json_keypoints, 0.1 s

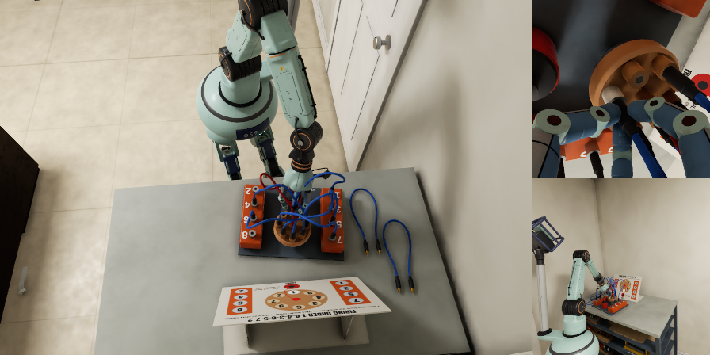R 490 -63 125, 34 -28 -90, 68 -59 44, 7, tips 0 -9 144, 12 8 146, -9 6 144. Base. Camera 906 -359 1213, -44 21 -87, 44 90 0
{"arm": {"points": [449.3, -28.3, 232.6, 480.9, -54.6, 119.1, 499.3, -70.4, 131.1], "thumb": [0.0, -9.0, 143.8], "index": [11.9, 8.1, 145.6], "middle": [-9.2, 6.4, 143.7]}, "base": [0.0, 0.0, 0.000]}

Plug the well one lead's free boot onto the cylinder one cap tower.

{"arm": {"points": [450.1, -28.6, 218.0, 472.1, -47.1, 98.5, 508.0, -77.9, 121.5], "thumb": [0.0, 18.0, 123.8], "index": [-25.1, -14.9, 109.6], "middle": [23.8, -13.6, 111.7]}, "base": [0.1, -0.2, 0.000]}
